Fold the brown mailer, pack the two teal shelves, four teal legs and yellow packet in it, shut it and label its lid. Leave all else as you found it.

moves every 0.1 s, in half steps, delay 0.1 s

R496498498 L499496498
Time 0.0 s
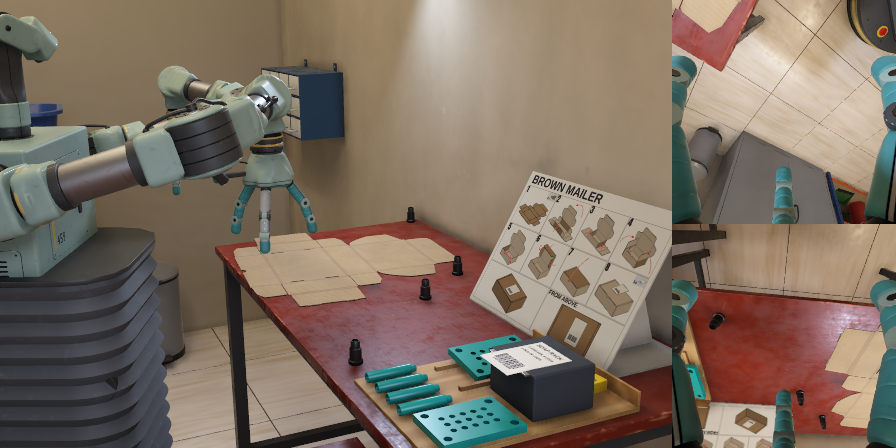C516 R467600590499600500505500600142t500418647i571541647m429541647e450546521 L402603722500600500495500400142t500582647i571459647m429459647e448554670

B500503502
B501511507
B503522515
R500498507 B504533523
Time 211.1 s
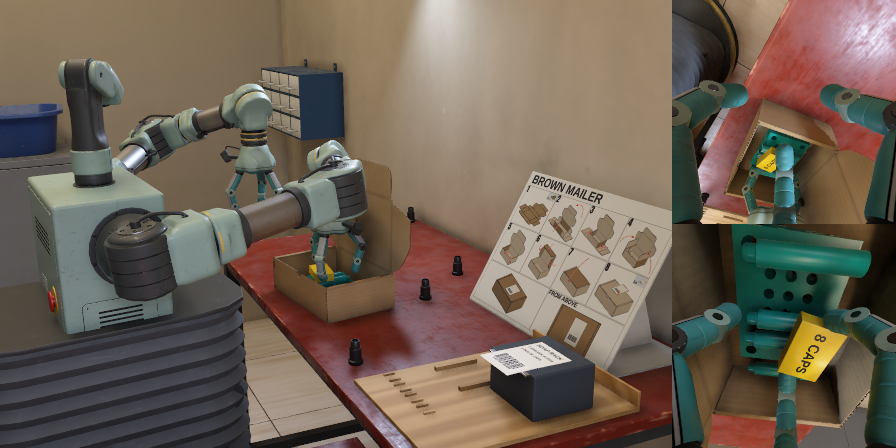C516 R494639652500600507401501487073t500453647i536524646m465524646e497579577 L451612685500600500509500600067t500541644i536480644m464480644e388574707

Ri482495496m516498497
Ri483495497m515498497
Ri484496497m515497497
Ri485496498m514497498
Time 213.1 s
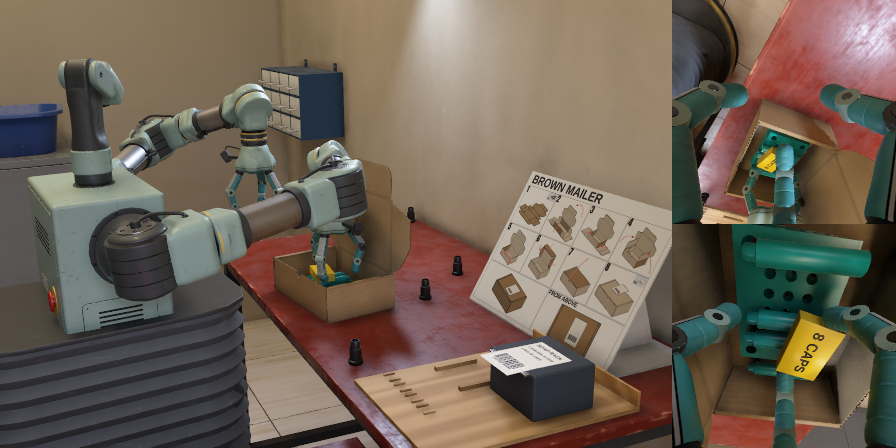C516 R494639652500600507401501487074t500453647i537523646m463523646e497579577 L451612685500600500509500600067t500541644i536480644m464480644e388574707

R500464496t500501500i499500500 L500498496
R503438489503500501500i501500500m500501500 L502500487
R510422473504498502500t500504500i500499500m501499500 L505504476500498500500t500501501i500499501m500499501
R526436438509498507500i495496499m505496499 L512510458
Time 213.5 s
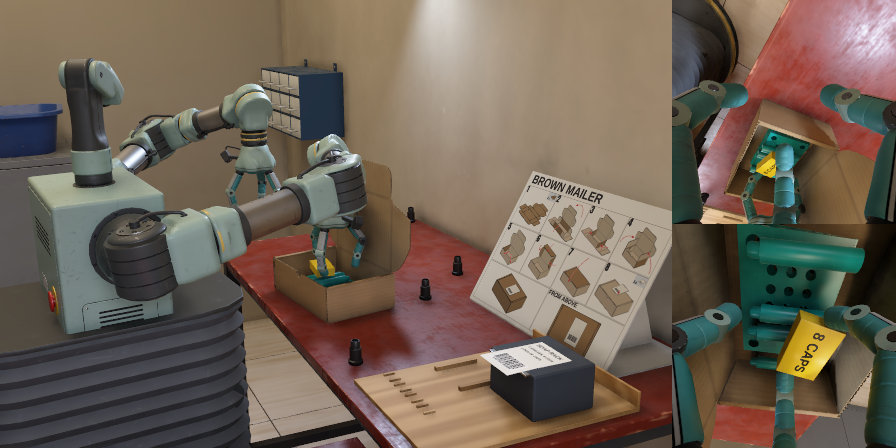C516 R494632652500600507401501487074t500453647i538523646m462523646e498573576 L451612685500600500509500600067t500541644i536480644m464480644e389575706

R541460404515498510500t500507499i490493498m510493498 L519516442500496500500t500501501i501499501m499499501
R554482378520498514500t500510498i484491497m515491497 L525520428500496500500t500501501
R558488371521498516500t500507499i488494498m512494498 L528522421500494500500t500501502i501500502m499499502
R558490371520496514500t500506499i485494497m515494497 L525524420500494500500i501500501
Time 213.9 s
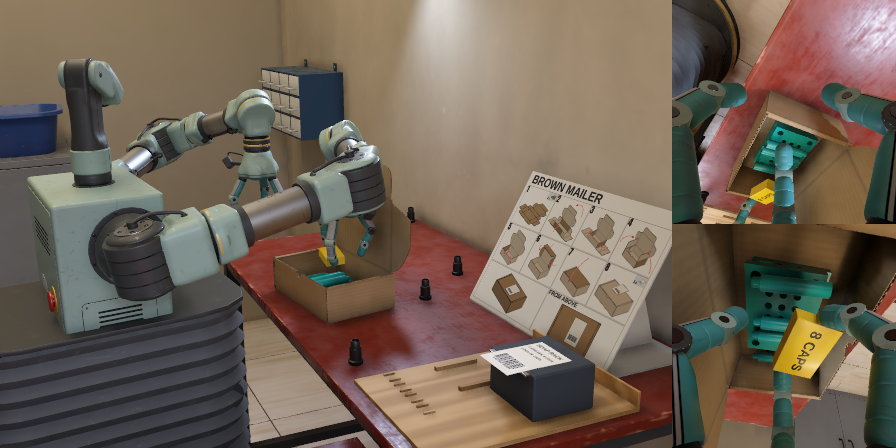C516 R501625637494599516401497486062t500462646i536517646m464517646e510574553 L455615675500600500507500600069t500543645i537478645m463479645e396577705

R555490373520496514500t500500499i489498498m511498498 L524524423500494500500t500501501i501499501m499499501
R555490373520496514500t500502499i485496497m514497497 L524524423
R561490376517498513500t500498500i489498498m510499498 L526524422500496500500t500501500i501499500m499500500
R577492387513498511500t500502500i485496497m514497497 L528524421500496500500
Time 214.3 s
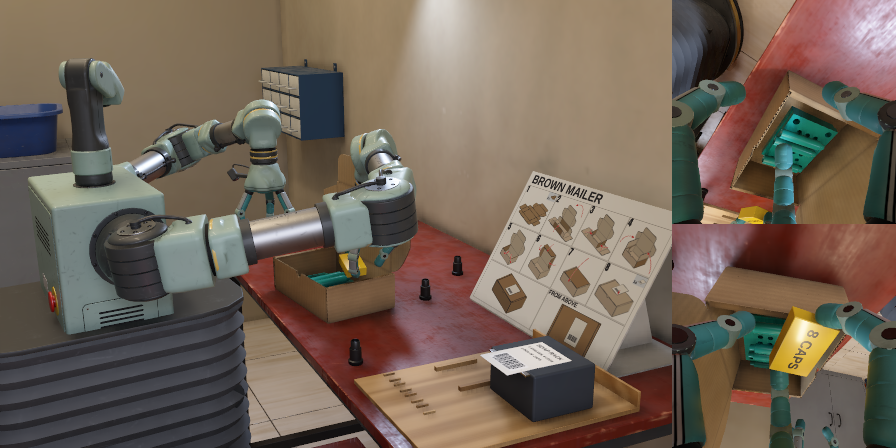C516 R509624618487596526402491483060t500465645i536516646m465515646e516578533 L459619664500600500504500600072t500544646i538478646m462478646e404580703

R595494409510500508500i484496496m515497496 L529522423
R611502444508502509500t500503499m516497496 L533520425499496498500
R616508480509504511500i484496496 L534518427
R610518526512506516500t500501500 L534518431
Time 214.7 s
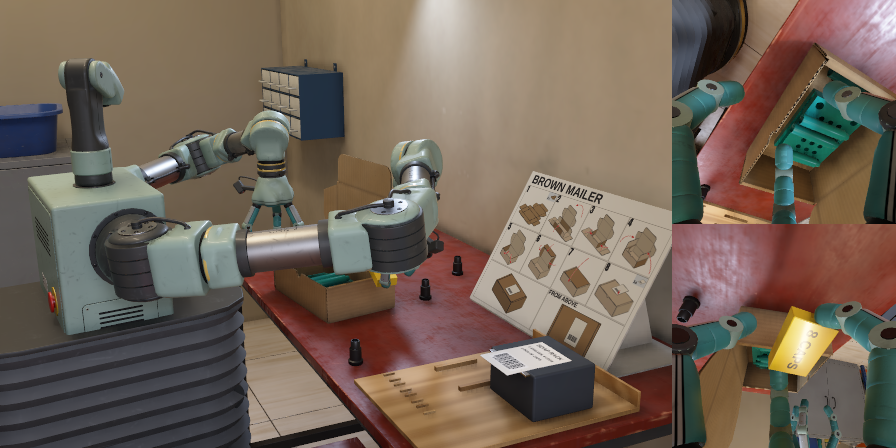C516 R527624601480592534403486482057t500467644i536515646m465514646e516581516 L465624649500600500502500600073t500544646i539477646m462478646e419584697

R598524556515510521500 L532514437
R575524560514510520500 L523512449
R552516548511508515500 L516508465
R525506527 L507502480
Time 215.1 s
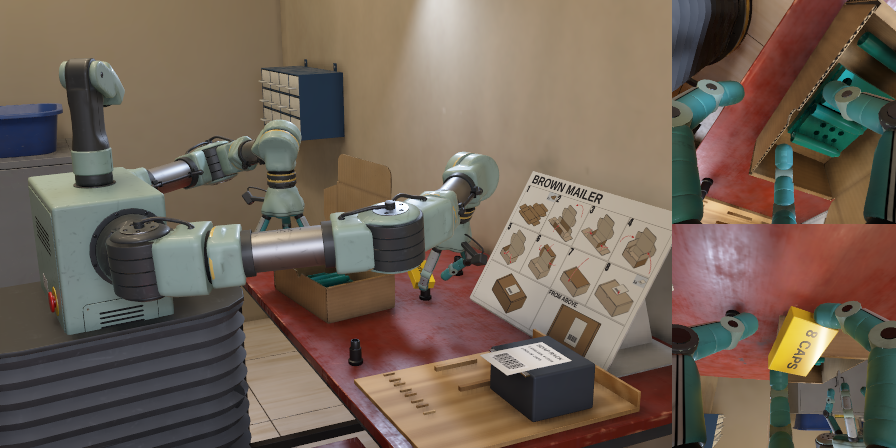C516 R543628609471586542404475485057t500467644i536515646m465514646e516585530 L470627639500600500501500600073t500544646i539477646m462478646e428586691

R507500512
hold
hold
hold
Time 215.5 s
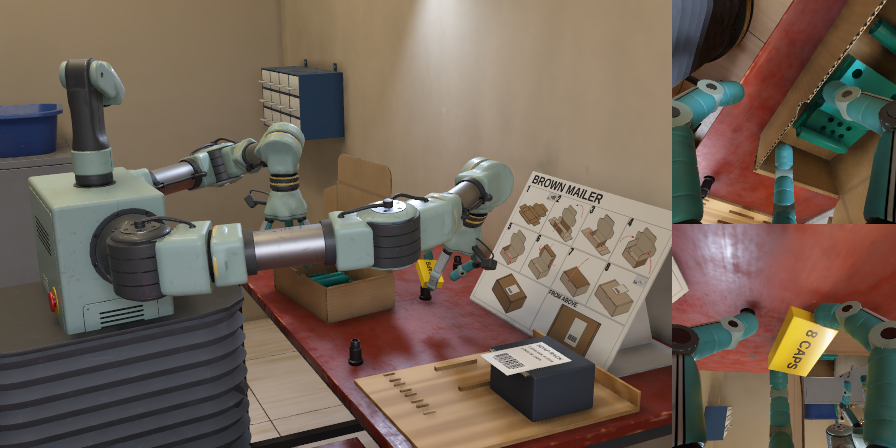C516 R546628612470585544405474486057t500467644i536515646m465514646e516585533 L471627637500600500501500600073t500544646i539477646m462478646e429586690

hold
hold
R496496500
R497496502
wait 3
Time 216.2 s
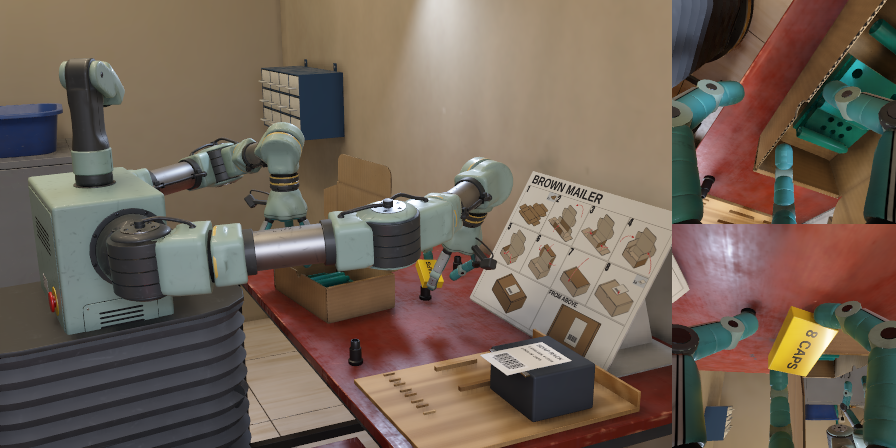C516 R546628612470585544404474486057t500467644i536515646m465514646e516585533 L471627637500600500501500600073t500544646i539477646m462478646e429587690

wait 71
R494494494499502498500 L491484512
R494492485496502498500t500495501i491500499m509501499 L482470529
R491486473494504494500t500499500i486498497m514498497 L471460554500502500500
R489482462490506492500t500496502i497502501m502503501 L461464572
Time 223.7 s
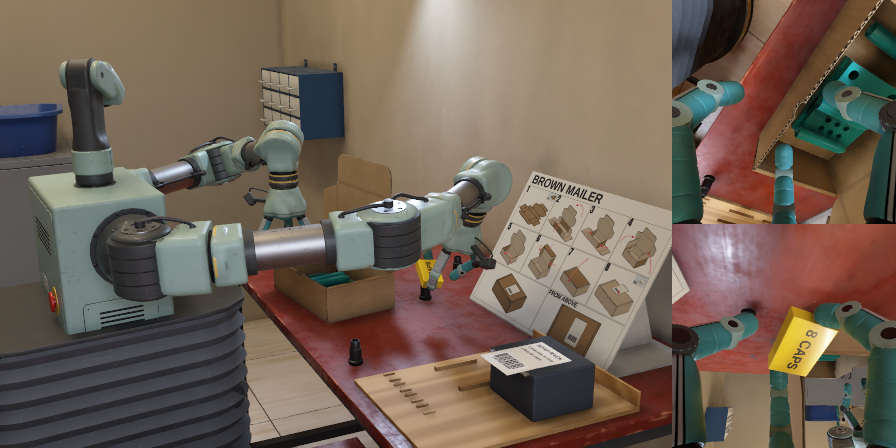C516 R546628611472586543404475487059t500465645i536515646m464514646e516585531 L470625640501600500501500600073t500544646i539477646m462478646e426584693

R482480457486512492500i496503501m503503501 L456470586500504500500
R475482457481522495500i495503501m503504501 L454476592500504500500
R459484466478536502500i493503500m505503500 L455478594500506500500
R447488473474550506500i492501500m507503500 L455480594501506502500
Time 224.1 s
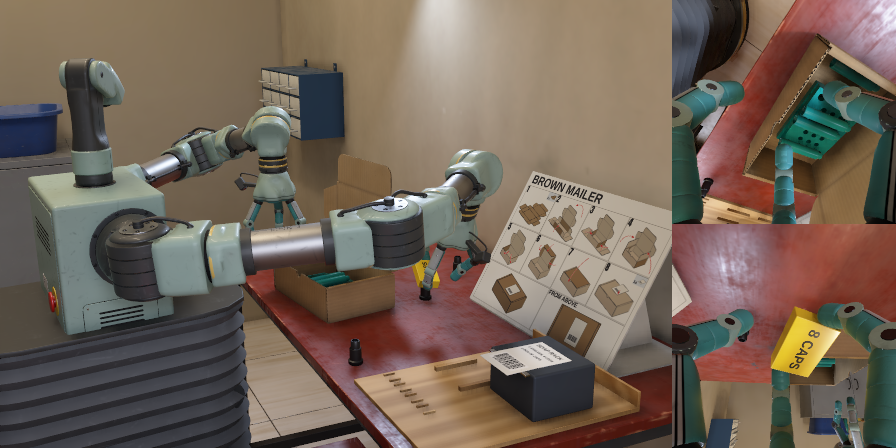C516 R543625604479590538402478498064t500463647i537519647m463518647e517581522 L463620654501600500503500600073t500544646i539477646m462478646e411580701

R435490480473560509500i492500499 L454480592501506502500
R432492482473564509500i491499499m508502499 L454478592
R430490483472568507500m509500498 L455480589500504500500
R433492484474568506500i490498498m510499498 L460480582500504500500
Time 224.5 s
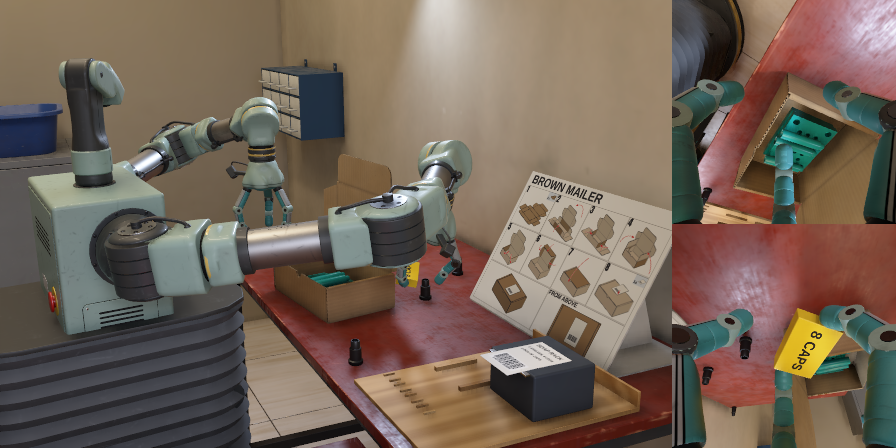C516 R533624600486595529409476534065t500463647i536521648m464521648e516579517 L455617671500600500507500600073t500544646i539477646m462478646e395577706

R432492487475570505500i489498498m511499498 L469486565500504500500
R430494492479566503500i488497497m511498498 L479488543
R430496511482560501500m512498498 L488492523
R429496537486550499500i487497497
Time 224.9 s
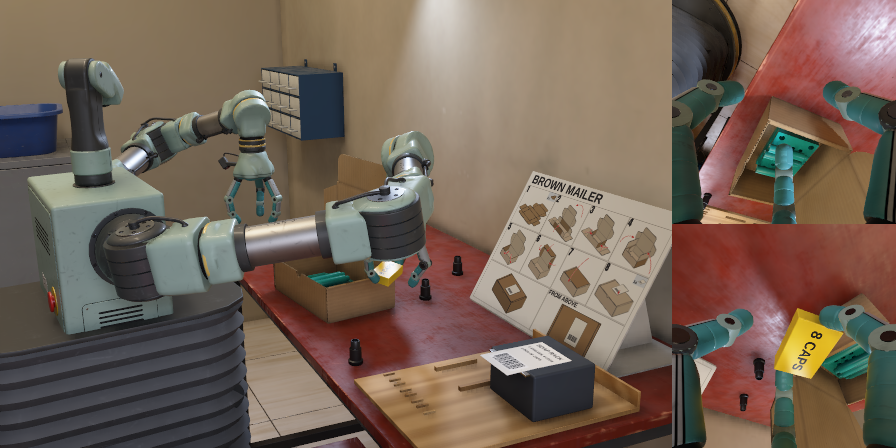C516 R521623598494598519431482570064t500463647i536520647m464521647e516576518 L450615681500600499509501600073t500544646i539477646m462478646e387576707

R428498568488538500500i487497497m513497497 L498498501
R426500592490528499500i486497497m514497497
R426500606492524498500m515497497
R424502612494522497500i485497497m515497497
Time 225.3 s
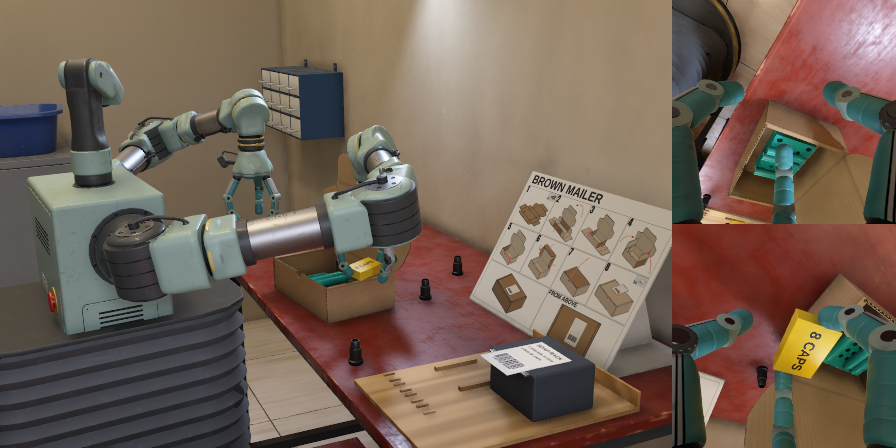C516 R509623610498599513449488585063t500463647i535520647m464520647e515574535 L450615682500600499509501600073t500544646i539477646m462478646e387576707

R424502612495522496500m516497496
R427502613496520498500i484496496m517496496
R438504611496516498500
R453510609498514497500i483496496m518496496
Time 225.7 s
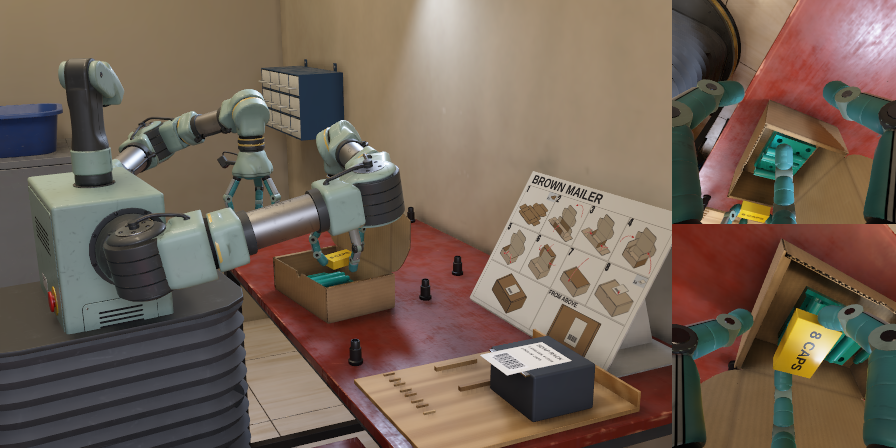C516 R498624627501600509458492591063t500463647i536519647m464519647e510573552 L450615682500600499509501600073t500544646i539477646m462478646e387576707

R473520600i482497496
R487532584i482497496m519497496
R497546555i481497496
R500554528i481497495m520497496
